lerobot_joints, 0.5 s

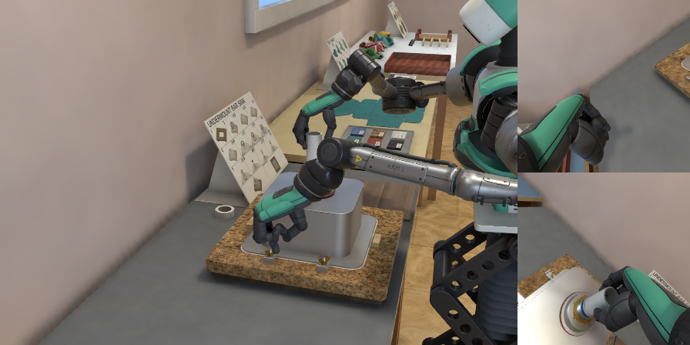R joints 70 32 -59 122 45 -100 62, 447 -26 1060, 1 2 -100, 99 16 1, 30, tips 15 26 124, 21 70 125, 3 71 125, -12 65 122, -28 67 109. L joints 105 103 -102 124 69 -57 32, 420 415 1003, 1 0 -100, -100 -9 -1, 0, tips 22 -44 81, 17 -48 125, 6 -43 75, -10 -40 66, -22 -38 60. Torso joints 290. Base. Camera 168 1330 1513, 28 -89 -36, -95 -30 0
{"right_j1.pos": 70.4, "right_j2.pos": 31.8, "right_j3.pos": -58.9, "right_j4.pos": 122.2, "right_j5.pos": 44.6, "right_j6.pos": -99.8, "right_j7.pos": 62.5, "right_grip.pos": 32, "right_thumb_x.pos": 14.8, "right_thumb_y.pos": 25.7, "right_thumb_z.pos": 123.7, "right_index_x.pos": 20.7, "right_index_y.pos": 70.4, "right_index_z.pos": 125.4, "right_middle_x.pos": 3.0, "right_middle_y.pos": 71.5, "right_middle_z.pos": 125.1, "right_ring_x.pos": -12.0, "right_ring_y.pos": 65.1, "right_ring_z.pos": 121.7, "right_little_x.pos": -27.9, "right_little_y.pos": 66.8, "right_little_z.pos": 109.5, "left_j1.pos": 105.1, "left_j2.pos": 102.9, "left_j3.pos": -101.7, "left_j4.pos": 123.9, "left_j5.pos": 68.7, "left_j6.pos": -57.1, "left_j7.pos": 31.9, "left_grip.pos": 0, "left_thumb_x.pos": 21.5, "left_thumb_y.pos": -43.7, "left_thumb_z.pos": 80.5, "left_index_x.pos": 17.3, "left_index_y.pos": -47.8, "left_index_z.pos": 124.5, "left_middle_x.pos": 5.8, "left_middle_y.pos": -43.3, "left_middle_z.pos": 74.5, "left_ring_x.pos": -10.0, "left_ring_y.pos": -40.5, "left_ring_z.pos": 66.3, "left_little_x.pos": -22.2, "left_little_y.pos": -38.4, "left_little_z.pos": 59.7, "t1.pos": 289.5, "forward.pos": 0.0, "left.pos": 0.0, "turn_left.pos": 0.0}

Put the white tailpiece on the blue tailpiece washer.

{"right_j1.pos": 70.0, "right_j2.pos": 32.0, "right_j3.pos": -59.2, "right_j4.pos": 122.4, "right_j5.pos": 44.4, "right_j6.pos": -99.7, "right_j7.pos": 62.6, "right_grip.pos": 16, "right_thumb_x.pos": 18.6, "right_thumb_y.pos": 58.8, "right_thumb_z.pos": 110.7, "right_index_x.pos": 20.5, "right_index_y.pos": 47.4, "right_index_z.pos": 117.3, "right_middle_x.pos": 4.8, "right_middle_y.pos": 58.5, "right_middle_z.pos": 121.1, "right_ring_x.pos": -12.1, "right_ring_y.pos": 65.1, "right_ring_z.pos": 121.8, "right_little_x.pos": -27.8, "right_little_y.pos": 66.6, "right_little_z.pos": 109.4, "left_j1.pos": 105.2, "left_j2.pos": 102.9, "left_j3.pos": -101.7, "left_j4.pos": 123.9, "left_j5.pos": 68.8, "left_j6.pos": -57.2, "left_j7.pos": 31.8, "left_grip.pos": 0, "left_thumb_x.pos": 21.5, "left_thumb_y.pos": -43.7, "left_thumb_z.pos": 80.6, "left_index_x.pos": 17.3, "left_index_y.pos": -48.0, "left_index_z.pos": 124.6, "left_middle_x.pos": 5.8, "left_middle_y.pos": -43.3, "left_middle_z.pos": 74.4, "left_ring_x.pos": -10.4, "left_ring_y.pos": -40.2, "left_ring_z.pos": 66.3, "left_little_x.pos": -22.7, "left_little_y.pos": -38.3, "left_little_z.pos": 60.5, "t1.pos": 289.2, "forward.pos": 0.1, "left.pos": 0.0, "turn_left.pos": 0.0}
